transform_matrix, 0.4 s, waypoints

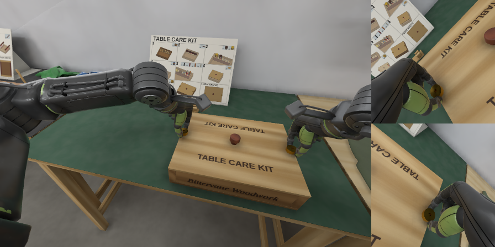R 466 -206 87, -1 0 -100, 100 0 -1, 8, tips 7 31 124, 19 63 126, 6 44 70, -10 41 62, -21 41 56. L 467 110 91, 1 0 -100, -98 21 0, 11, tips 15 -29 124, 15 -65 125, 7 -45 63, -10 -43 56, -22 -42 51. Base. Camera 106 18 416, 76 18 -63, 22 -97 0
right matrix: 0.003 1.000 -0.005 0.466 1.000 -0.003 -0.003 -0.206 -0.003 -0.005 -1.000 0.087; gripper: 0.008; thumb: 0.007 0.031 0.124; index: 0.019 0.063 0.126; middle: 0.006 0.044 0.070; ring: -0.010 0.041 0.062; little: -0.021 0.041 0.056
left matrix: -0.212 -0.977 0.005 0.467 -0.977 0.212 0.001 0.110 -0.002 -0.005 -1.000 0.091; gripper: 0.011; thumb: 0.015 -0.029 0.124; index: 0.015 -0.065 0.125; middle: 0.007 -0.045 0.063; ring: -0.010 -0.043 0.056; little: -0.022 -0.042 0.051
base: 0.000 0.000 0.000

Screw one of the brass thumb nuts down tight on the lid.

right matrix: 0.001 1.000 -0.005 0.465 1.000 -0.001 -0.003 -0.205 -0.003 -0.005 -1.000 0.087; gripper: 0.015; thumb: 0.017 0.023 0.124; index: 0.014 0.068 0.126
left matrix: -0.212 -0.977 0.006 0.467 -0.977 0.212 0.001 0.110 -0.002 -0.005 -1.000 0.090; gripper: 0.000; thumb: 0.015 -0.040 0.121; index: 0.017 -0.053 0.122; little: -0.021 -0.042 0.051
